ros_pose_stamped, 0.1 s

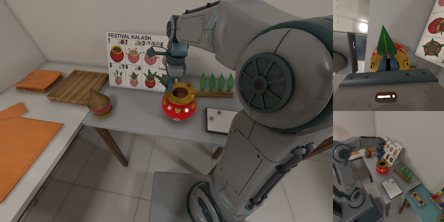R 441 171 182, -3 13 -99, 98 20 0, 9. Base. Camera 0 155 557, 64 4 -77, 6 -100 0
pose: {position: {x: 0.4415, y: 0.1711, z: 0.1818}, orientation: {x: -0.631, y: -0.772, z: -0.044, w: 0.053}}
gripper: {position: 0.0089}
base: {forward: 0.0000, left: 0.0000, turn_left: 0.000}

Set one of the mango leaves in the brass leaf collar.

pose: {position: {x: 0.4414, y: 0.1712, z: 0.1817}, orientation: {x: -0.630, y: -0.774, z: -0.045, w: 0.051}}
gripper: {position: 0.0004}
